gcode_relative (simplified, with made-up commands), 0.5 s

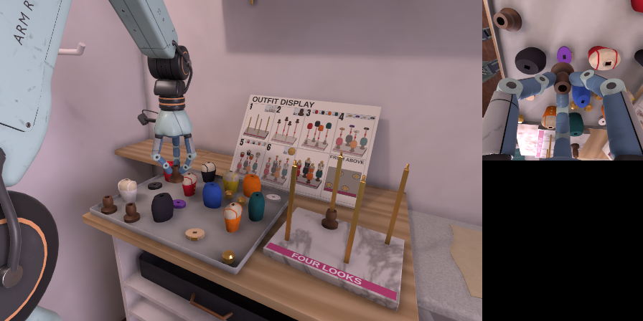R 466 -3 120, 1 0 -100, 73 -69 0, 19, tips 0 -18 146, 16 9 146, -15 8 146. Base. Camera -143 -244 385, 93 11 -36, 13 -99 3

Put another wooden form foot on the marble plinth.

G91 G1 X-36.0 Y-89.4 Z55.5 A0.2 B0.1 C-12.2 S4.5
